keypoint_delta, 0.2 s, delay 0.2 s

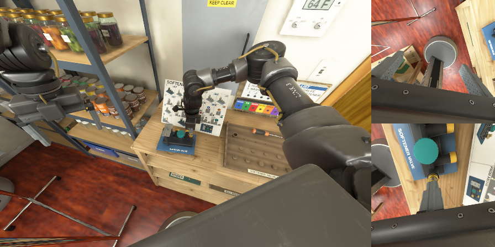R 29 531 425, 1 100 0, 15 0 99, 0. L -316 279 217, -7 99 -13, 82 13 56, 110. Head -20 48. Camera 1510, 0 74 67, 100 0 0

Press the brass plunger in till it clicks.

R500505500500500500500500500 L500500500
